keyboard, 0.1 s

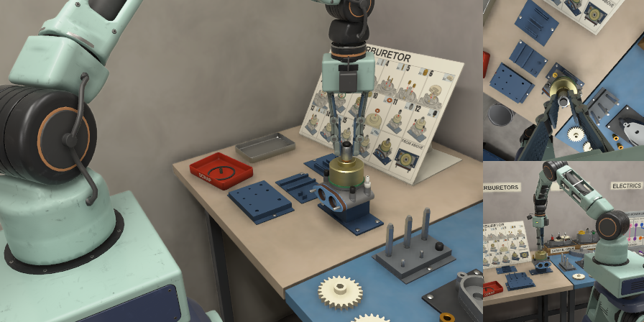R 175 434 881, -1 100 0, 98 1 -19, 23. Base. Camera 610, -4 46 89, 100 9 0

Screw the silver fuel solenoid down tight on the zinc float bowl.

> z10
